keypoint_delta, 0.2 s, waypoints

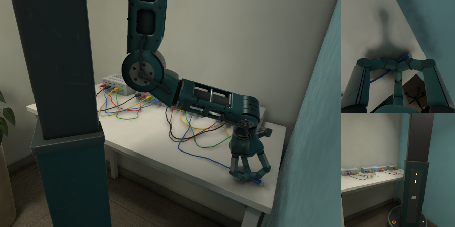R 264 443 507, 26 95 -19, -11 -16 -98, 2, tips 0 -11 136, 5 3 133, -9 5 135. Base. Camera 454, 2 43 90, 100 -5 0

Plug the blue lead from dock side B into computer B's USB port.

R500477500500499496501501505t500507496i496497497m508495495 B500500500
